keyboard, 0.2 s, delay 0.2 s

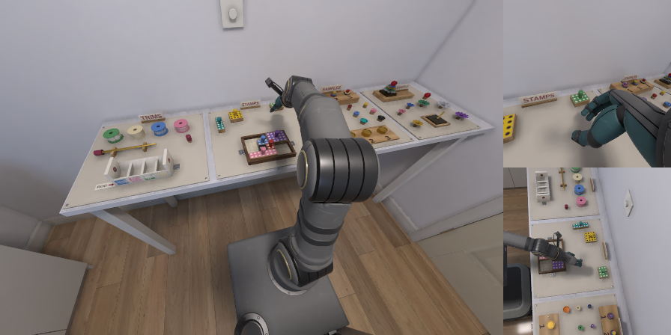R 93 383 603, -47 83 31, 58 2 82, 29, tips 12 19 105, 18 60 106, 4 60 106. Camera 475, 0 79 62, 100 0 0

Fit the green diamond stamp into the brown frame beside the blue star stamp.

> d13 f6 w37 e6 j1 x1
